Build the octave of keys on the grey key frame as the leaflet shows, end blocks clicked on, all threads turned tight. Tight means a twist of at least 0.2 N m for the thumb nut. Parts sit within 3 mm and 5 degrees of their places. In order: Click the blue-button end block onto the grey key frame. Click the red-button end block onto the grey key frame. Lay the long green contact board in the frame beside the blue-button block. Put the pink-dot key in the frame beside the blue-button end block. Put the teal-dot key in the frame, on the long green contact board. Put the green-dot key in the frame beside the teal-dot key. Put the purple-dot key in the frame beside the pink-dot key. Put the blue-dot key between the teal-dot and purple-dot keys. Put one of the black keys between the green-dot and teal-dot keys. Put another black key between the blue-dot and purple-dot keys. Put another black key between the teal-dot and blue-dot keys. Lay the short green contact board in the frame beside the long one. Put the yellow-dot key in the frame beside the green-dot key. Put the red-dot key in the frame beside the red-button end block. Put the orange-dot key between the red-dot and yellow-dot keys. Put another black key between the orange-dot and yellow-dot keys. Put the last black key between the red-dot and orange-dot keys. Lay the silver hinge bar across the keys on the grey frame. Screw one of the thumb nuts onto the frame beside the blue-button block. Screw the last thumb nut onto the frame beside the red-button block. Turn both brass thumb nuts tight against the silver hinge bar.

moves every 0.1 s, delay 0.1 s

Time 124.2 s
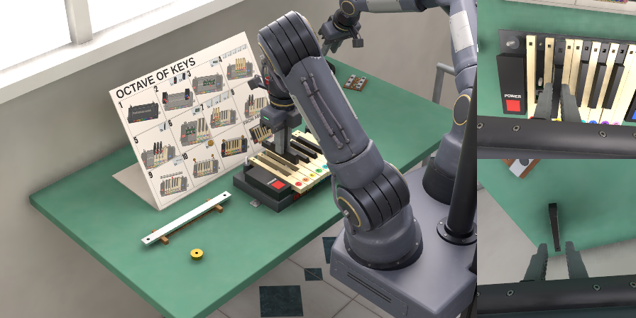C536 R565770754476588541413500450024e633694680 L526762615500600500571500570010e524657553

R495518507 L500511499
R498509503 L501509498
R500502501 L500508499
L500505499
hold
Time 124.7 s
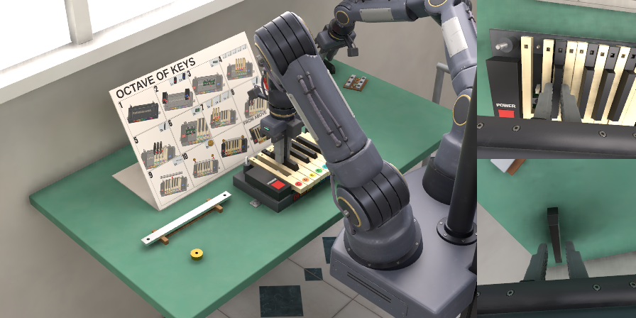C536 R563776757477588541413501450024e630698682 L526767615500600500571500571010e523658556

R500499498
hold
R500499499500500500476 L500500499500500500510
L500500499500500500507
hold
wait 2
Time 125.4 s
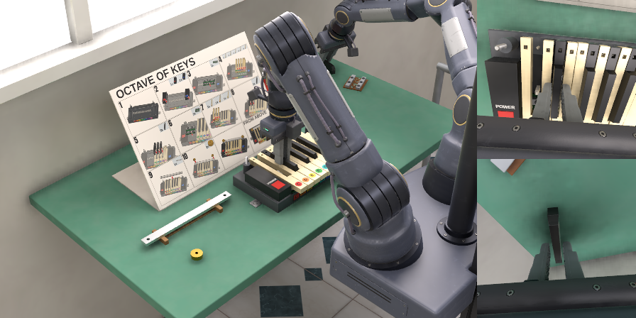C536 R563777757477588541413500450011e630698682 L526768616500600500571500571018e524658556

hold
R500497499 L500498499
R500487499 L500488498
R500475496 L499477498500499500500
R497466485 L493471493500494500500
R493465471500499500500 L484472486500488500500
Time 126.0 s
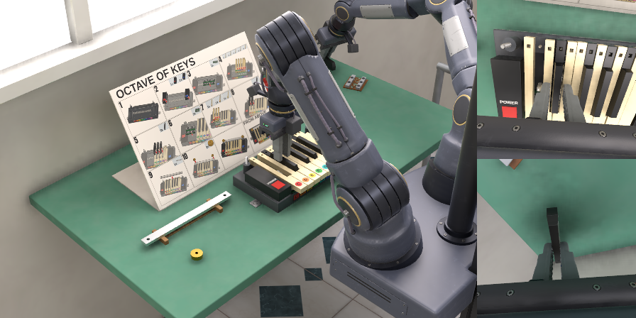C536 R563772757477588541413500450009e631696681 L526763615500600499570500571017e525657553

R488471453500497500500e509466483 L469483476500477500500
R485479439500497500500e508465480 L457495468500468500515
R483485431500497500500 L449503462500461500500
R482488428500497500500 L445505459500458501500
R483490428499496500500 L444506458500458501500
